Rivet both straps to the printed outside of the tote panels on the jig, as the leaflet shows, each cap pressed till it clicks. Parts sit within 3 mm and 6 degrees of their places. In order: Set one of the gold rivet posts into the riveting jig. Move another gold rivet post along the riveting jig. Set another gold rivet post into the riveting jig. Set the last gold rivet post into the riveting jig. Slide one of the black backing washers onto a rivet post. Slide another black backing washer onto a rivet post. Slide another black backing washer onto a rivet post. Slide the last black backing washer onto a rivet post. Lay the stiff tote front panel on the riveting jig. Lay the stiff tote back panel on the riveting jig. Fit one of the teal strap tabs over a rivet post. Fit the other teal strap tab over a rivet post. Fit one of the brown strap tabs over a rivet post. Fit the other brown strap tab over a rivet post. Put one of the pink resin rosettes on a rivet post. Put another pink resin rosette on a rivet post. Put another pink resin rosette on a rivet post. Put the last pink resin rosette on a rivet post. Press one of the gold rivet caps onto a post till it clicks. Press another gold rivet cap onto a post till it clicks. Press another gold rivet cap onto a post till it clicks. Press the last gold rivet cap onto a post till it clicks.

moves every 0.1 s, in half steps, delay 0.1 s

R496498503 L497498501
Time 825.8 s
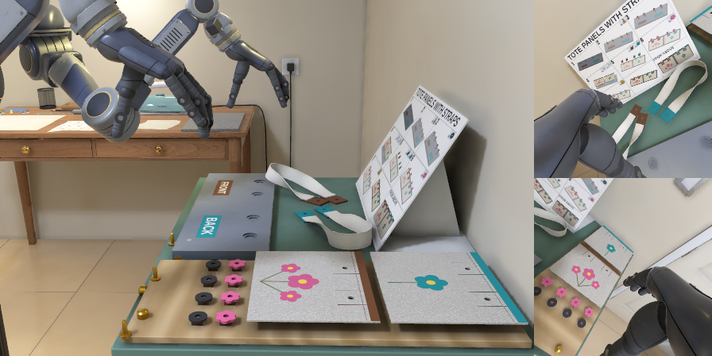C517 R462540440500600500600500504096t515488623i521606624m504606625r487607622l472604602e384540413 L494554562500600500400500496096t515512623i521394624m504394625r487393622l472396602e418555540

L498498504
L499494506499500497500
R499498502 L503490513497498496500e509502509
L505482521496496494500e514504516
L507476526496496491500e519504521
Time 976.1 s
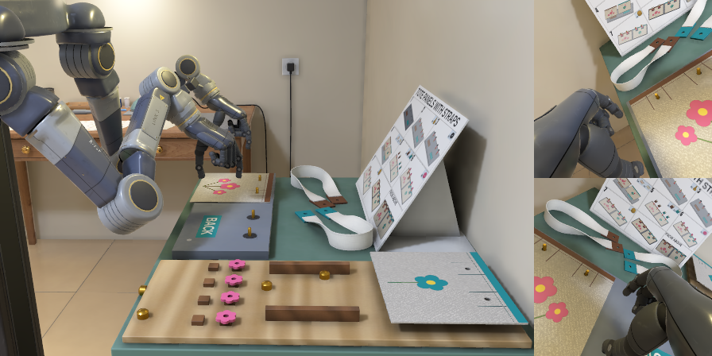C517 R472593559503599510600498493047t515504624i515589626m506544574r490540566l479539559e436587491 L476593622501599489400502506047t515495625i515411625m507456574r491459566l479461559e400599618

B500496500
B500487500
B500477500
B500467501
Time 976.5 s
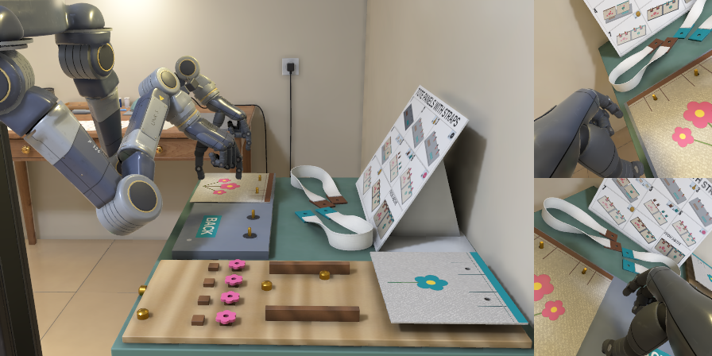C517 R472593556503600509600498493047t515504624i515589626m506544574r490540566l479539559e436587489 L476593619501599489400502506047t515495625i515411625m507456574r491459566l479461559e400599615

B500458501
B501450500
B501444500
B500439501
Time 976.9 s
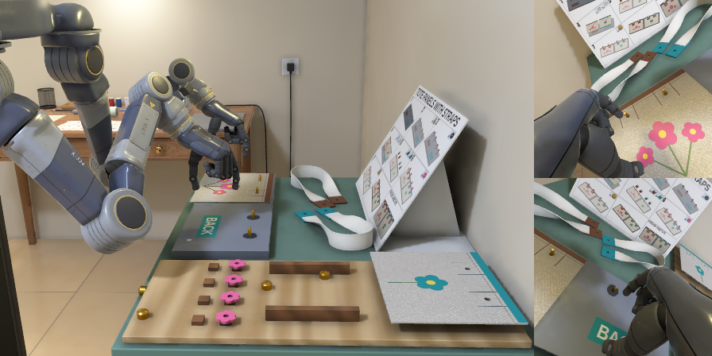C517 R471593536503599510600498493047t515504624i515589626m506544574r490540566l479539559e435587471 L475593599501599489400502506047t515495625i515411625m507456574r491459566l479461559e399599597

B500436501
L496496498 B500435501
B501435501
B501437501
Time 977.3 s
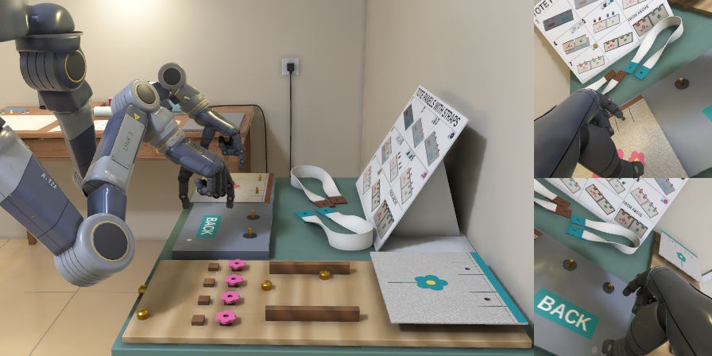C517 R469593507503599510600498494047t515504624i515589626m506544574r490540566l479539559e434587443 L473593570501599489400502506047t515495625i515411625m507456574r491459566l479461559e397599569

B500441500
B500446500
B500452501
B500460501
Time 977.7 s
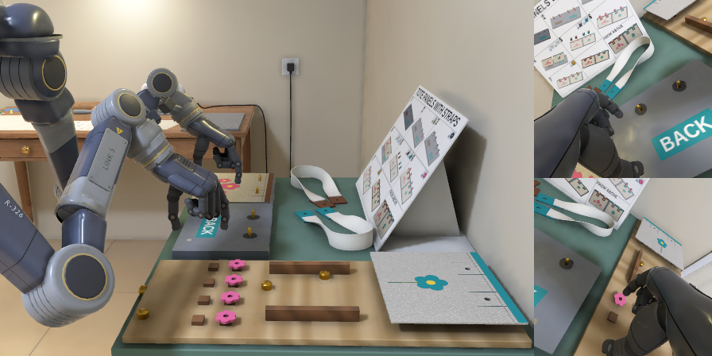C517 R468593481503599510600498494047t515504624i515589626m506544574r490540566l479539559e433587416 L472592544501599489400502506047t515495625i515411625m507456574r491459566l479461559e396599543

B500470500
R498500504 B500480500
B500490500
hold
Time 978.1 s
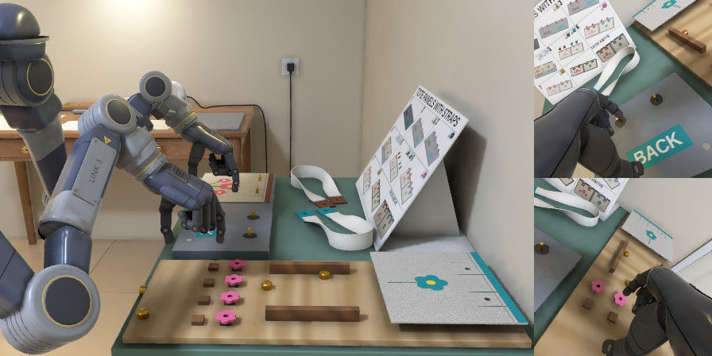C517 R468593469502599510600498494047t515504624i515589626m506544574r490540566l479539559e432587402 L471592532501599490400502505047t515495625i515411625m507456574r491459566l479461559e395599528

hold
hold
hold
hold
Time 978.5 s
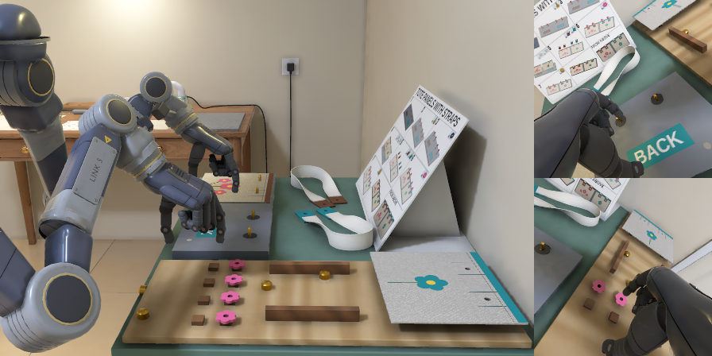C517 R468593470502599510600498494047t515504624i515589626m506544574r490540566l479539559e432587402 L471593533501599489400502505047t515495625i515411625m507456574r491459566l479461559e395599528

R517498484 L517498484
R539500470 L538498472
R560500456 L561500459
R574498445 L575498448
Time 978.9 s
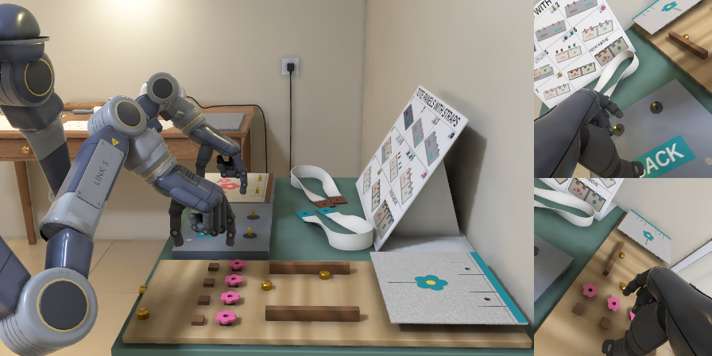C517 R474593465502600510600498494047t515504624i515589626m506544574r490540566l479539559e432587399 L477593529501599489400502505047t515496625i515411625m507456574r491459566l479461559e398598529

R580498442 L580498444
R580498442 L581498444
R579498441e512488463 L581498444
R579500441 L581498444
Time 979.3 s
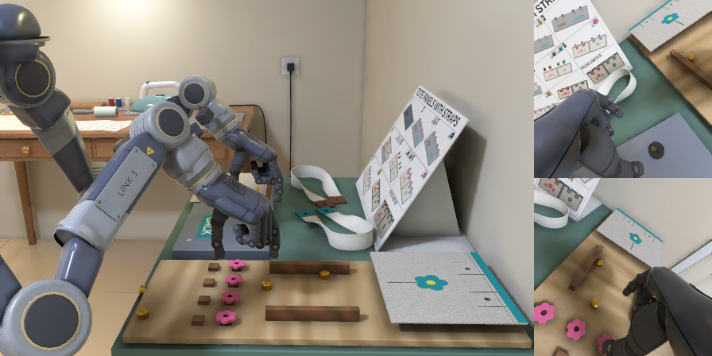C517 R492593453502600510600499494047t515504624i515589626m506544574r490540566l479539559e434586392 L496593517500599489400501506047t515496625i515411625m507456574r491459566l479461559e410593533

R580500442 L581498444e565466504
R580498442 L581498444e565464499
R579498441 L580498446
R579498441503500499500 L580498446
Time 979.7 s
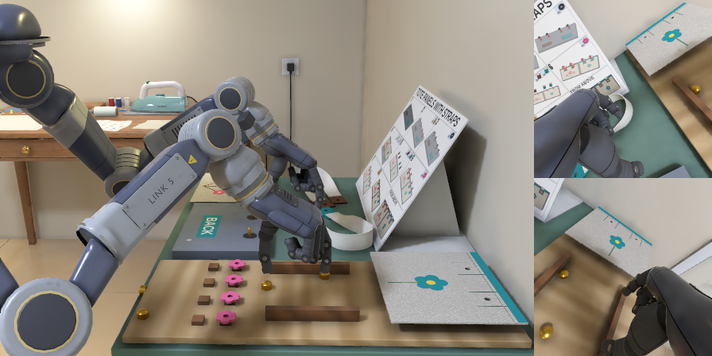C517 R511593440502600510600499494047t515504624i515589626m506544574r490540566l479539559e437582386 L515593505500599489400501506047t515496625i515411625m507456574r491459566l479461559e425586534

R580500442 L581500444501498498500
R580504444 L581504444
R577512444 L576512446
R570520450 L569522452
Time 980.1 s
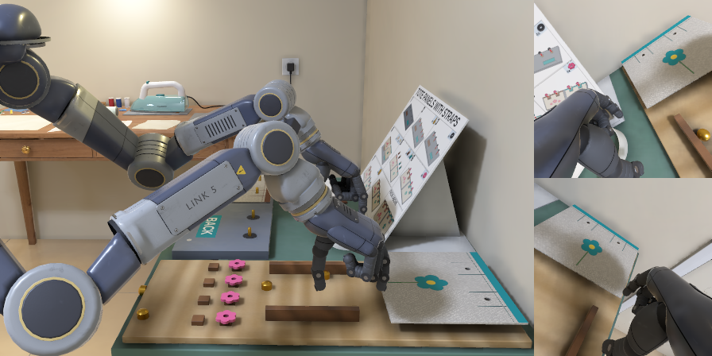C517 R530594428501599511600499495047t515504624i515589626m506544574r490540566l479539559e442576383 L533594493500599490400501505047t515496625i515411625m507456574r491459566l479461559e440577528

R547530468 L546530465
R524532487499498497500e503494499 L522532482
R506520496 L507520495
R498506499
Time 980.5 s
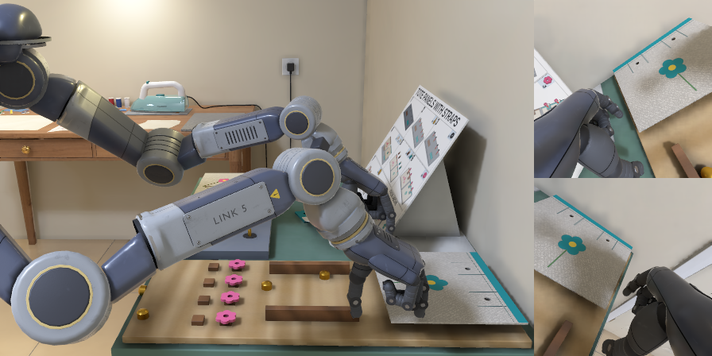C517 R540600422502599510600499495047t515504624i515589626m506544574r490540566l479539559e445572382 L543600486500599490400501505047t515496625i515411625m507456574r491459566l479461559e446573522

hold
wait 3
R497498501
R496496503 L497498501
hold
